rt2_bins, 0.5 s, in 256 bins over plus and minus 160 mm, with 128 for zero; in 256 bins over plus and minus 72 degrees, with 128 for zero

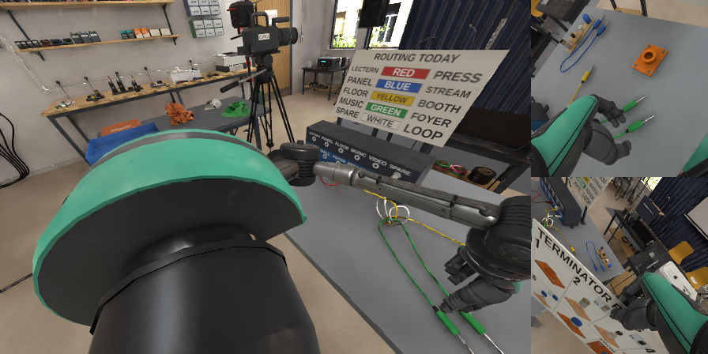R 581 -328 373, -6 0 -100, 71 70 -5, 0, tips 15 40 125, 21 53 126, 4 51 123, -13 48 122, -27 49 108. L 404 66 62, -35 0 -94, -93 10 35, 30, tips 15 -24 124, 24 -70 126, 6 -69 125, -10 -40 66, -21 -39 60. Base. Head 69 37. Camera 71 83 480, 23 74 -63, 93 -36 -9

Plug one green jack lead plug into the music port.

0 128 128 128 128 128 128 255 128 128 128 128 128 128 128 128 128 128 128 128 128 128 128 128 128 128 128 128 128 174 128 128 128 128 128 128 128 128 128 128 128 128 128 128 128 127 129 129 128 128
